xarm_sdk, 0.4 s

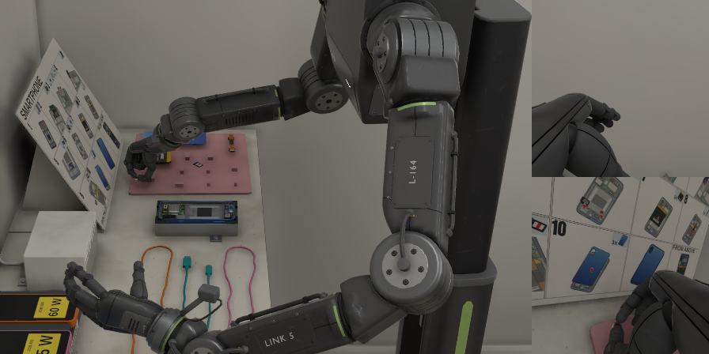R 471 -390 30, 21 13 -97, 64 -76 4, 1, tips 14 28 90, 16 46 92, 5 37 58, -8 35 51, -18 34 46. L 511 270 249, 30 -94 17, -91 -34 -23, 81, tips 13 10 103, 18 -89 104, 3 -89 105, -11 -90 102, -24 -88 86. Base. Camera 450 1328 971, -13 -87 -48, -99 14 3
right.set_servo_cartesian([470.9, -389.5, 30.2, 177.8, -14.2, 40.7])
right.set_gripper_position(8)
right.move_thumb(14.3, 28.0, 90.3)
right.move_index(15.6, 46.2, 91.5)
right.move_middle(5.1, 36.6, 57.6)
right.move_ring(-8.3, 34.5, 51.1)
right.move_little(-18.2, 33.8, 46.1)
left.set_servo_cartesian([510.8, 270.2, 249.1, -52.3, -73.5, 161.5])
left.set_gripper_position(850)
left.move_thumb(12.6, 10.3, 103.3)
left.move_index(17.8, -89.0, 104.3)
left.move_middle(3.3, -89.5, 105.3)
left.move_ring(-10.6, -90.1, 102.1)
left.move_little(-23.6, -87.9, 85.7)
base.move(0.0, 0.0, 0.0)

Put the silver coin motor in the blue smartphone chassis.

right.set_servo_cartesian([398.3, -339.0, 62.5, 177.7, -14.1, 46.0])
right.set_gripper_position(2)
right.move_thumb(14.5, 30.5, 89.4)
right.move_index(15.7, 43.9, 90.4)
right.move_middle(5.0, 36.6, 57.6)
right.move_ring(-8.3, 34.6, 50.5)
right.move_little(-18.0, 33.8, 46.0)
left.set_servo_cartesian([510.6, 270.4, 249.1, -52.4, -73.5, 161.6])
base.move(-0.1, -0.1, 0.0)
